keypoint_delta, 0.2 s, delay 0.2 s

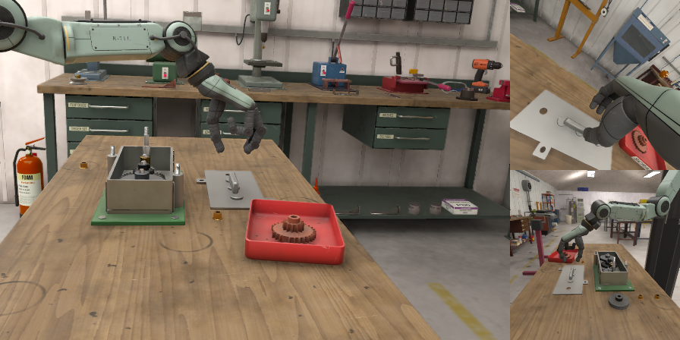R -33 258 1149, 5 100 0, 99 -5 9, 43, tips 19 25 149, 31 87 150, 8 87 150, -13 49 80. Base. Camera 364, 1 26 96, 100 -6 0

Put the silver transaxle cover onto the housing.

R499541500501501497509498506t500500500i499500500m500500500r500500500 B500500500
